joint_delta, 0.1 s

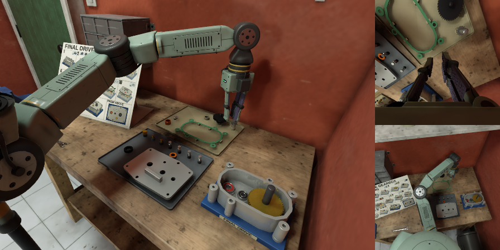R joints -45 109 86 74 72 98 -112, 813 59 117, -1 -2 -100, 99 -15 -1, 20. Torso joints 615. Base. Camera 410 -372 432, 40 74 -54, 89 -46 4

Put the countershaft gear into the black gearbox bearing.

R502492518415523506586500 B500500500
